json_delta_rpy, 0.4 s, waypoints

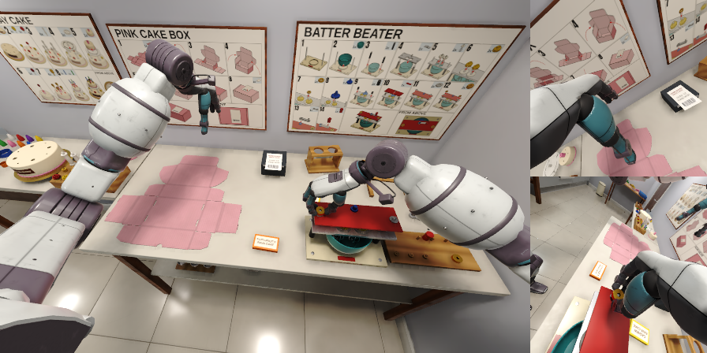R 499 -125 193, -1 -2 -100, 11 99 -2, 19, tips 20 38 153, 34 77 154, 9 76 154. L 742 286 348, 0 0 -100, -100 0 0, 119, tips 21 13 152, 30 -130 154, 6 -130 154. Base. Camera 105 9 748, 68 8 -73, 12 -99 0

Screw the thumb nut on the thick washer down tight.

{"right": {"position": {"x": -0.2, "y": 1.1, "z": 0.3}, "rotation": {"roll": 1.2, "pitch": -0.7, "yaw": -41.0}, "grip": 0.04, "thumb": {"thumb_x": 2.2, "thumb_y": 16.8, "thumb_z": -5.0}, "index": {"index_x": -1.6, "index_y": -8.2, "index_z": -2.2}, "middle": {"middle_x": -0.4, "middle_y": -7.3, "middle_z": -2.5}}, "left": {"position": {"x": 0.6, "y": 0.9, "z": -0.4}, "rotation": {"roll": 0.1, "pitch": 0.0, "yaw": 0.0}}, "base": {"forward": -0.1, "left": -0.2, "turn_left": 0.0}}
